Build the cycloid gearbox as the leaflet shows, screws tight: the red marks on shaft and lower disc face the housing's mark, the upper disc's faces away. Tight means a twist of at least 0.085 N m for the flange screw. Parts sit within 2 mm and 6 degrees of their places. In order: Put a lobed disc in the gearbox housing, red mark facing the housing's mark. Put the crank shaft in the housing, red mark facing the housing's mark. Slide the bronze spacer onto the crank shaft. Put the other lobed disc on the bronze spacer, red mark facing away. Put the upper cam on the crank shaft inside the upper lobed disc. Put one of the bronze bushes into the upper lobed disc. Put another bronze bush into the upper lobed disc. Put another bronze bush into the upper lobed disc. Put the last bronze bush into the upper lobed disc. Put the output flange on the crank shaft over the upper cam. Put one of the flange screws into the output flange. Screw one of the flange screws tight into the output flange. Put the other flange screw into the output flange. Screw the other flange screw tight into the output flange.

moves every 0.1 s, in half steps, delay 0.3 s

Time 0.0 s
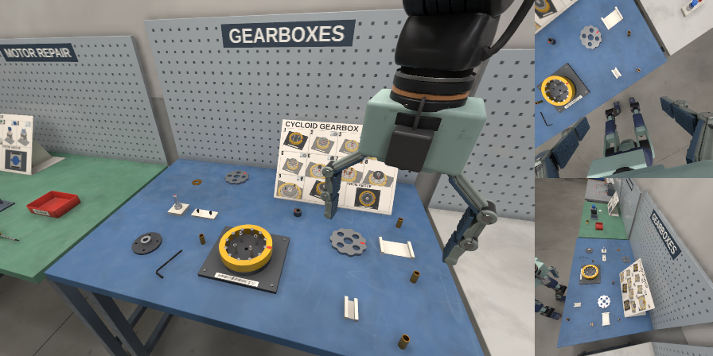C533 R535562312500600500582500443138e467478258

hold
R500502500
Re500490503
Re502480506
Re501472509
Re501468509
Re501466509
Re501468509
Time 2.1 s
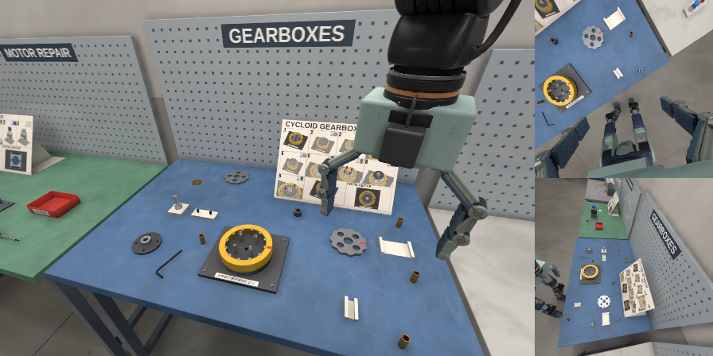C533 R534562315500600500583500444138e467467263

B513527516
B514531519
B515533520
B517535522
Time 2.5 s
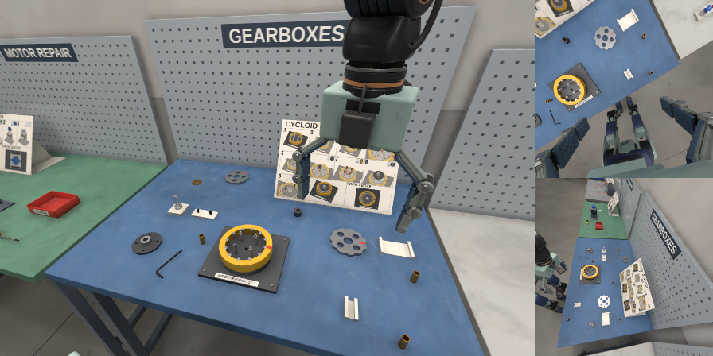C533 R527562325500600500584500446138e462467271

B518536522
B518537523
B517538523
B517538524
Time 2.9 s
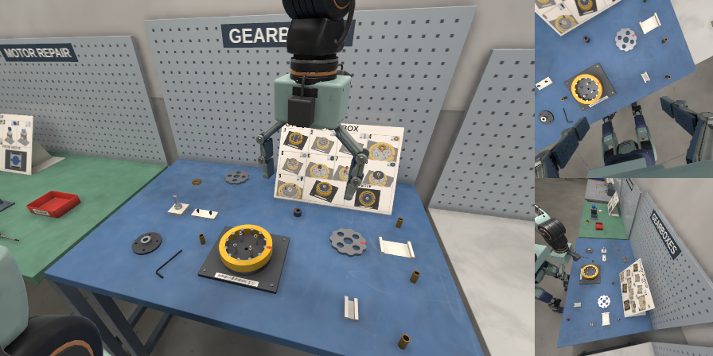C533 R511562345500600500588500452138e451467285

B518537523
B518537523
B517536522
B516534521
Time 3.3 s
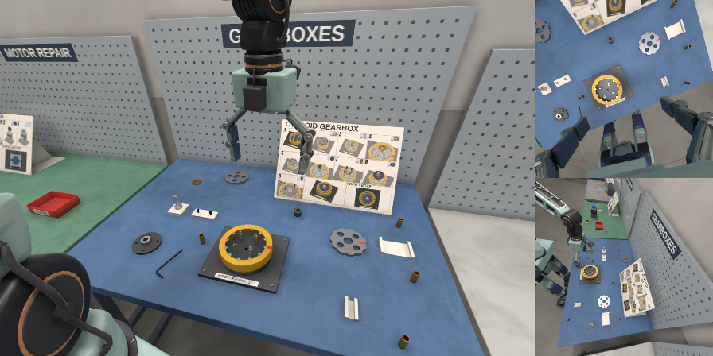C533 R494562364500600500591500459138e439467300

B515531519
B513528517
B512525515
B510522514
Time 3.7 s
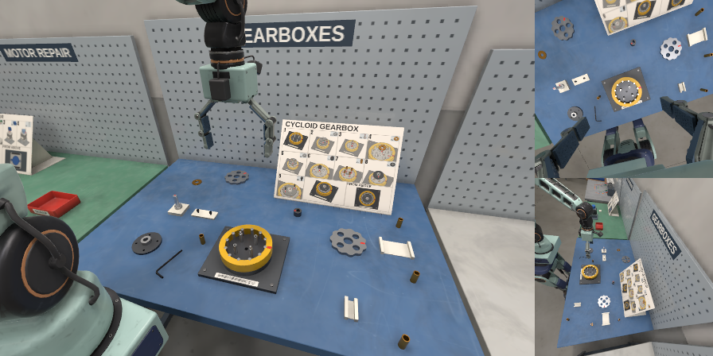C533 R477562381500600500594500465138e426467314

B509518511
B507513508
B505509506
B502505503
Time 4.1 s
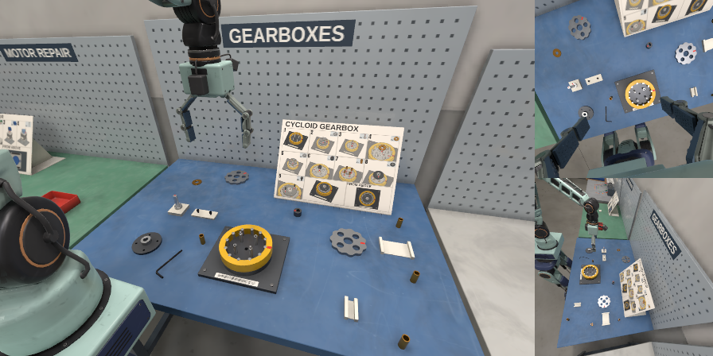C533 R465562392500600500595500469138e416467323

hold
hold
hold
hold
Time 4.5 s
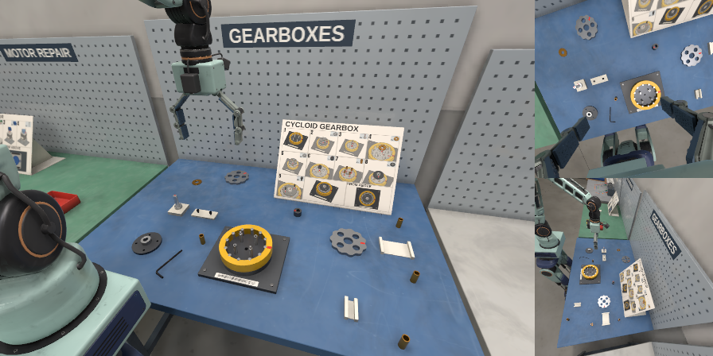C533 R461562395500600500595500470138e412467327

hold
R513508498500502500482
R532518497
R554530493500504500500
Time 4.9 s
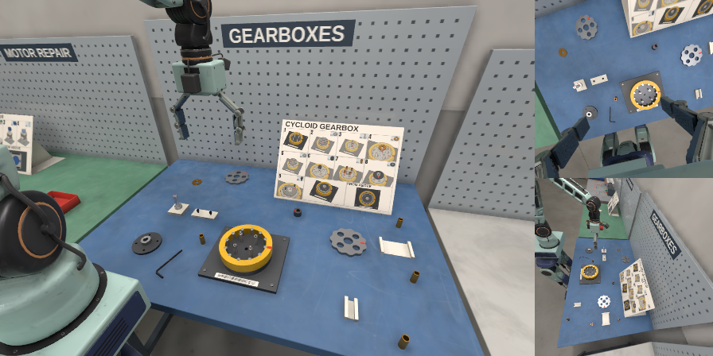C533 R461562395500600500595500470138e412467327

R575542491500506500500
R592552488500508500500
R600556488500508500500
R602556489502508499500
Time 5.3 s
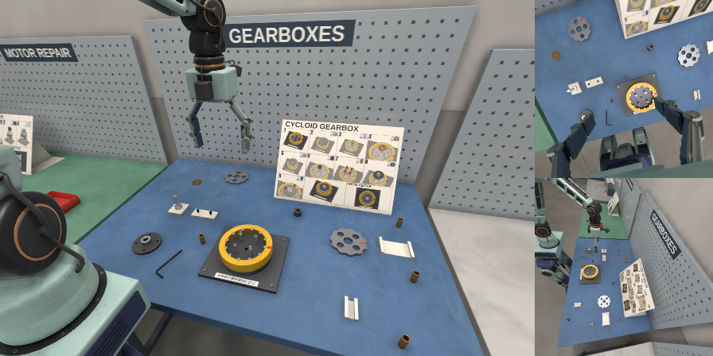C533 R470567394500600500595500468120e413468331

R606558486500508497500
R604558488500508497500
R604558488500508497500
R604558488502508499500e571554548
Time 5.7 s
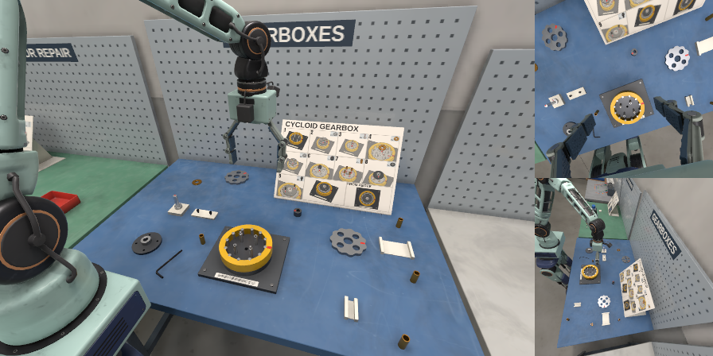C533 R491579391499600500593501462120e421475347

R604560488502510499500e574560543
R604558488500510497500e578562531
R604558488500508497500e581566521
R605558489502508496500e582572513
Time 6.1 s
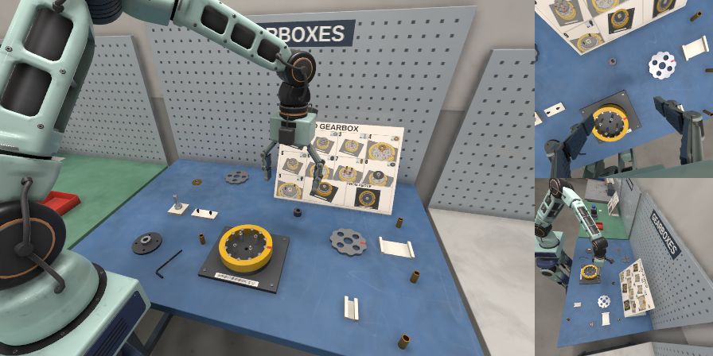C533 R514592388499600500590501457120e436486360

R605560489502508496500e584578504
R596558491502510499500e581580497
R586560490502510499500e574580494
R569566493
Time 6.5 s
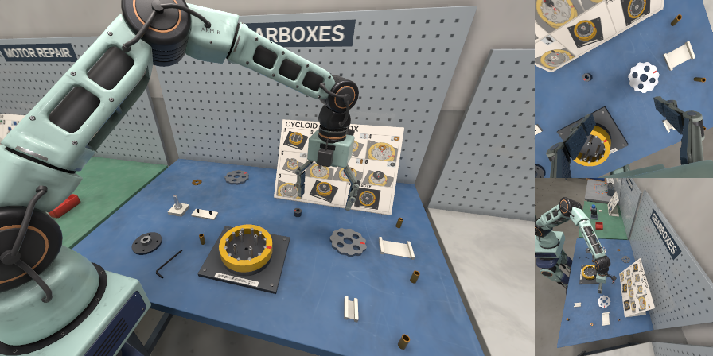C533 R537605385500600499587500451120e455502365

R548568498502502496500
R527568500
R511562502
R501552502
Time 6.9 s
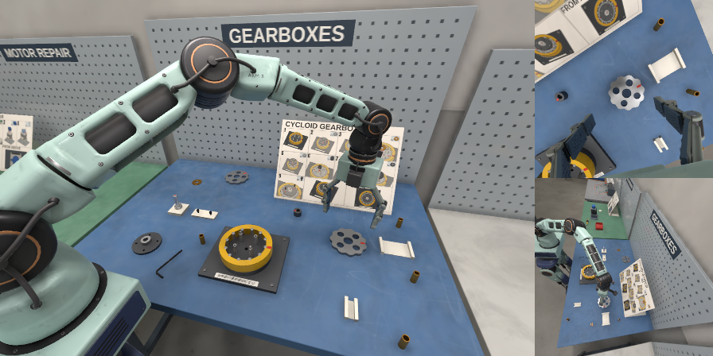C533 R553619382499600499585501447120e472520363

R500538503
R500522503
R500514500
R500510500
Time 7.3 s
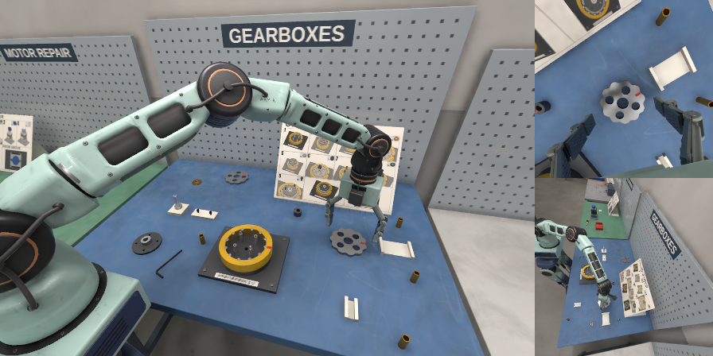C533 R556632382500600500584500446120e476529363

R500508500
hold
hold
hold
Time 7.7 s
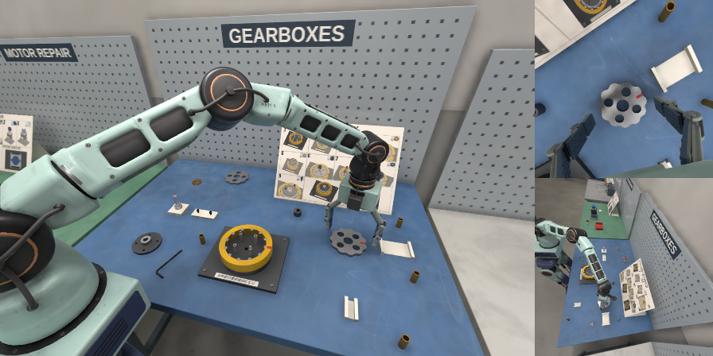C533 R556635382500600500584500446120e477531363

R498510501
R500520503
R500524503
R501520502
R498516501
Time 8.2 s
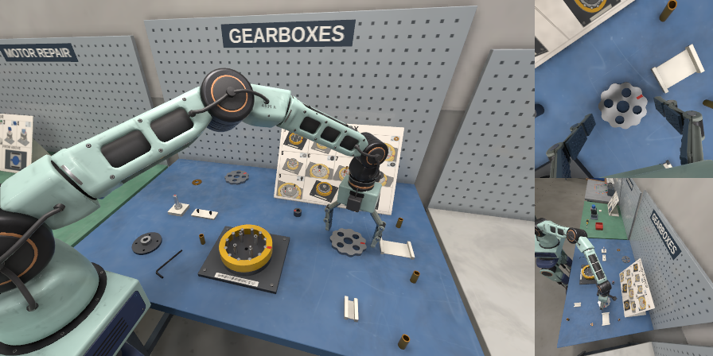C533 R556636382501600500584500446120e477531363

R500512500
R500506500
hold
R500500500500500500475
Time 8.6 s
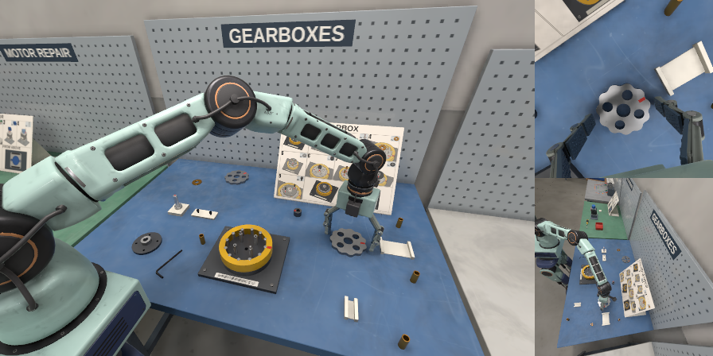C533 R556640383500600500584500446120e478534364

hold
R500500500
hold
hold
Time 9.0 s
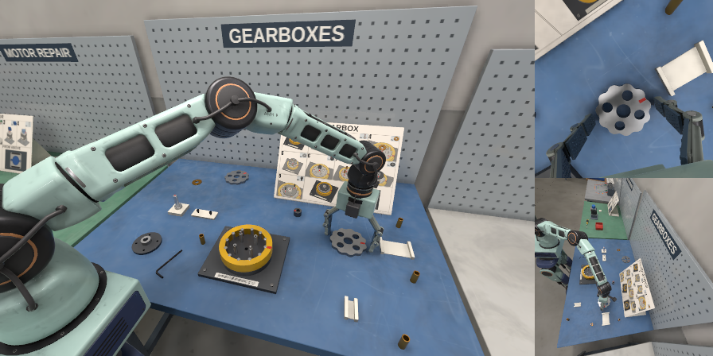C533 R556641383500600500584500446118e478534364

hold
hold
hold
R500486500
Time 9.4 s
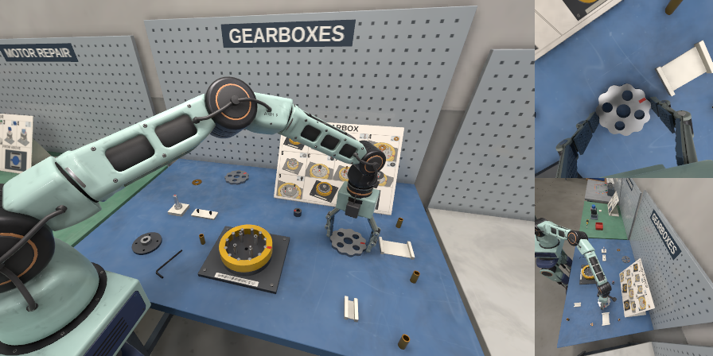C533 R556641383500600500584500446106e478534364

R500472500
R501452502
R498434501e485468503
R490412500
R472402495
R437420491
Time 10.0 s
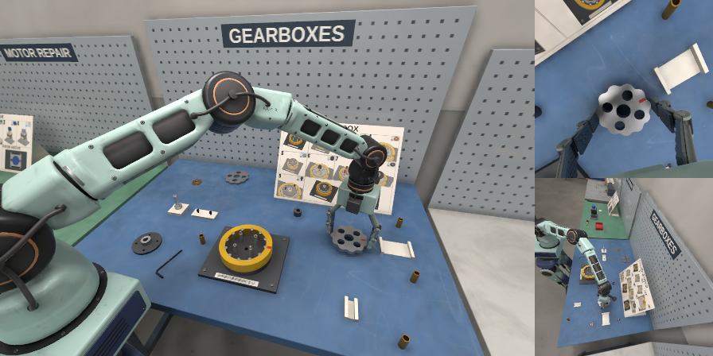C533 R556638383500600500584500446105e477531363

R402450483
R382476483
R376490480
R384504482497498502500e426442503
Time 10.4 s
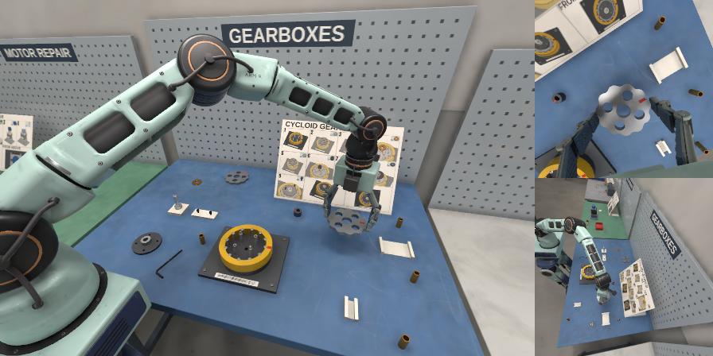C533 R549618382501600501584500446105e468516364

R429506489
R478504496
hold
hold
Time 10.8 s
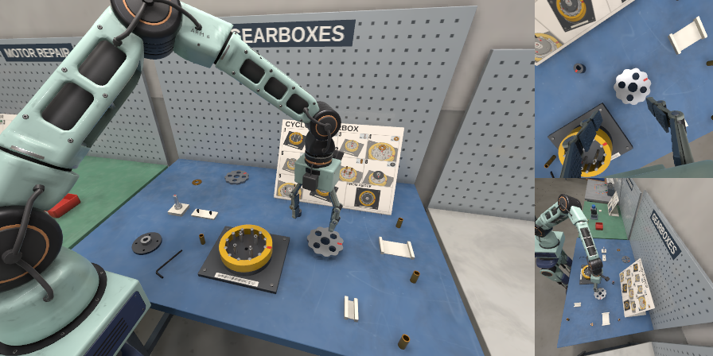C533 R526615379502600501584499446095e450497365

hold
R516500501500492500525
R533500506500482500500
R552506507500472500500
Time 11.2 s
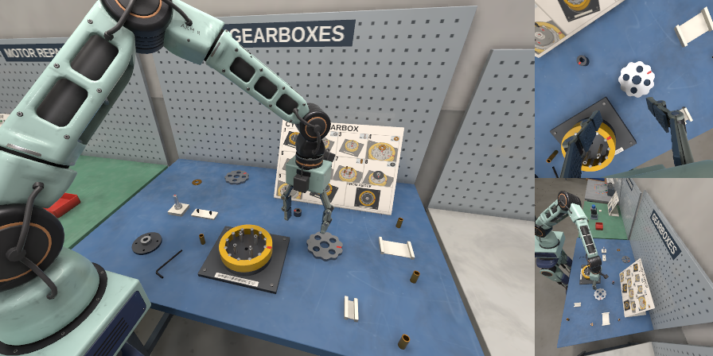C533 R521616378501600500585499447095e448497365

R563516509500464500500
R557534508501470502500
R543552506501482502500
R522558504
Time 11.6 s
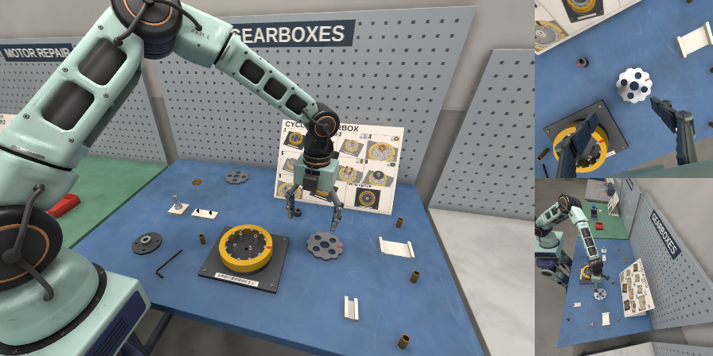C533 R527616379501600500591499458115e453500364

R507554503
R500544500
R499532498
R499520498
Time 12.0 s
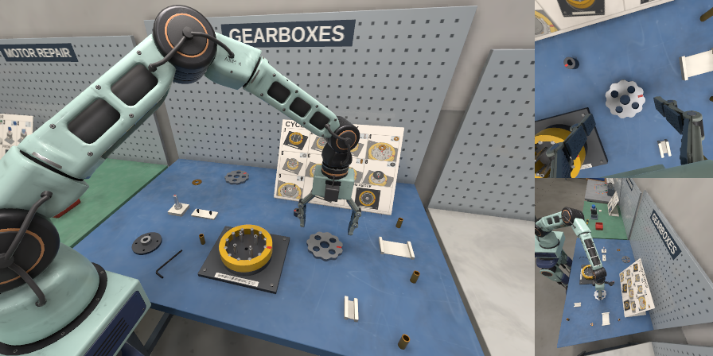C533 R537626380499600500596501472120e464510365

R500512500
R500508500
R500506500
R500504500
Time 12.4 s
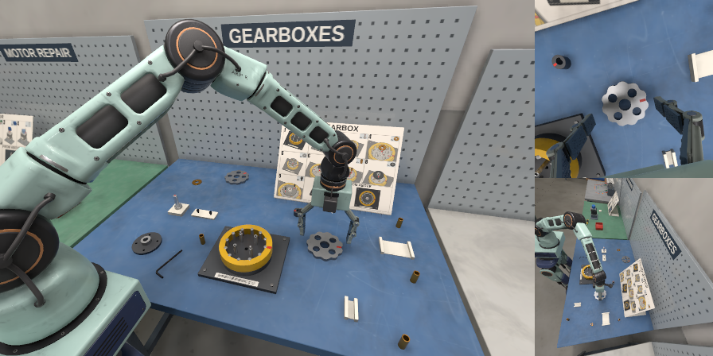C533 R537633380500600500596500472120e466514365

hold
hold
hold
R500510500
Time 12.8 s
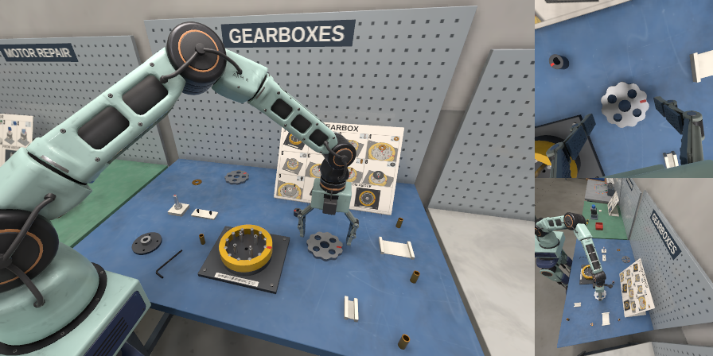C533 R537635380500600500596500472120e466514366

R500522500499500498500e500514510
R500526500e501516509
R501522502e503514505
R502516499e504510502
R502512499e504508502
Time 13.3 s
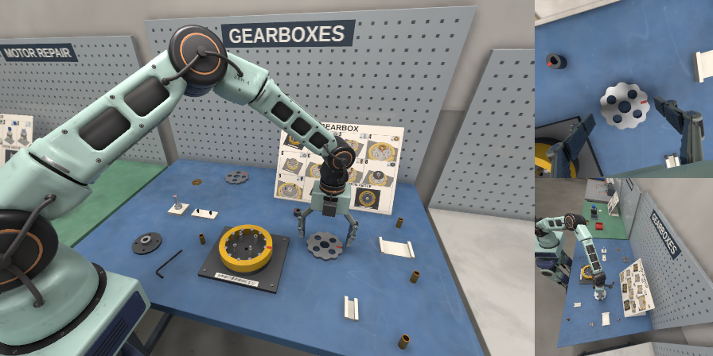C533 R537637380500600500596500472120e466516366

hold
hold
R500500500502500499475
hold
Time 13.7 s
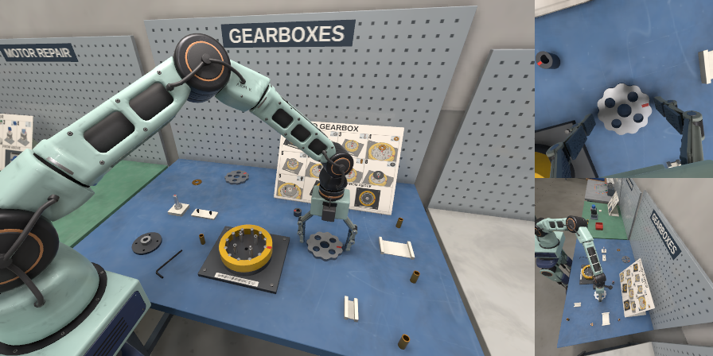C533 R537641380501600500596499472120e467518367

R500500500500500500500
hold
hold
hold
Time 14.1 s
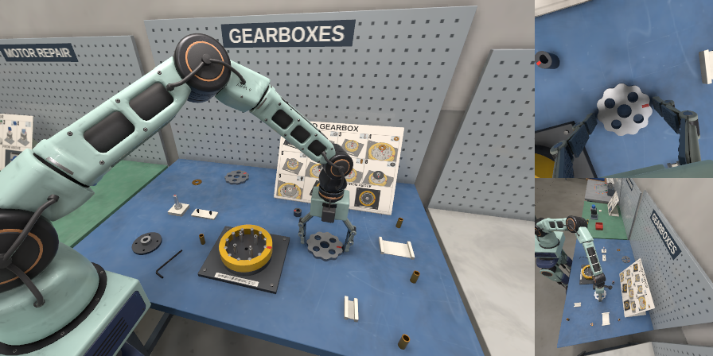C533 R537641380501600500596499472109e467518367

hold
hold
R500486500
R500472500
R501456502
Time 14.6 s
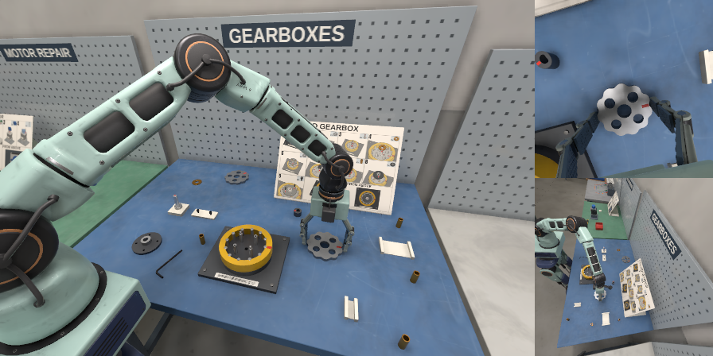C533 R537641380501600500596499472106e467518367

R497442500
R493418500
R482406498
R447418494
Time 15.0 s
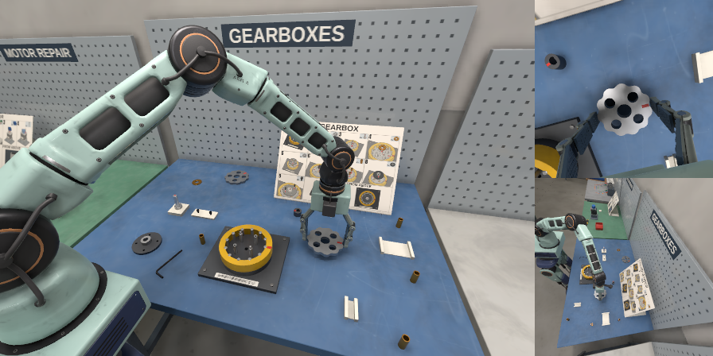C533 R537637380501600500596499472105e466515366

R412444486e428428492
R390470483
R381488484
R380498482
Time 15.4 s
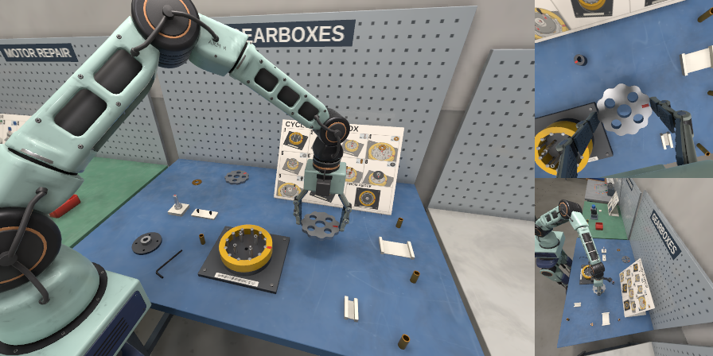C533 R529618379501600501596499472105e458502363

R385498483500498503500
R390496483
R402496486
R419500489e456478487
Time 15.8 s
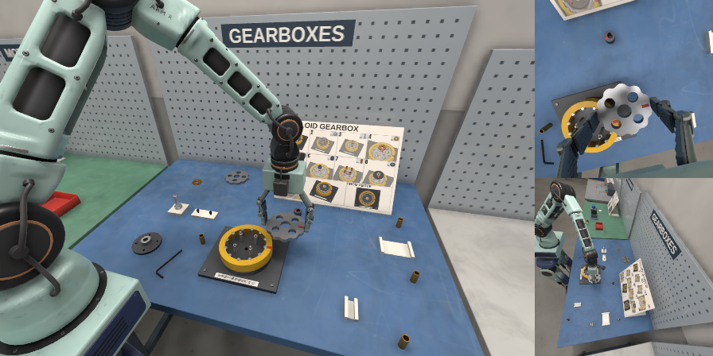C533 R504616376502600501596499472105e441488360

R440504491e468488493
R461508493
R474512494
R487510499
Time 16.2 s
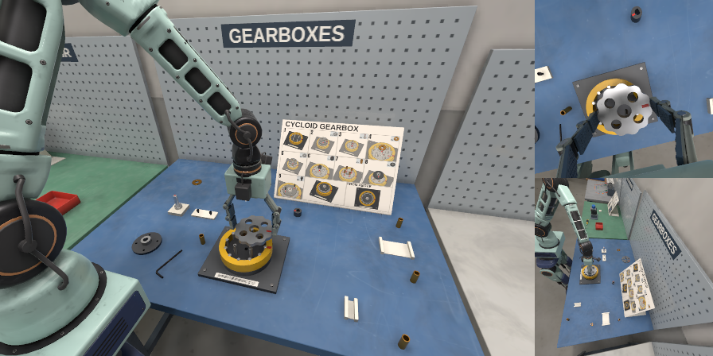C533 R484616373501600501596499473105e430480355

R497510500
R500506500
R500504500
hold
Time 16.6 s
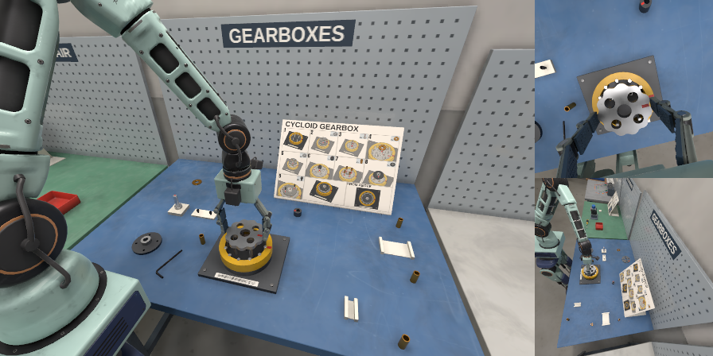C533 R479619373501600501596500473105e428480355

hold
hold
R500500500
R501504502
R503508500
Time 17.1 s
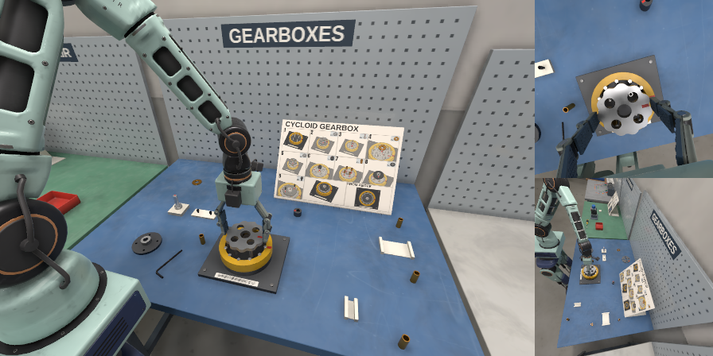C533 R479621373500600501596500473105e429481356

R502508499
R500508500
R498506501
R500508500
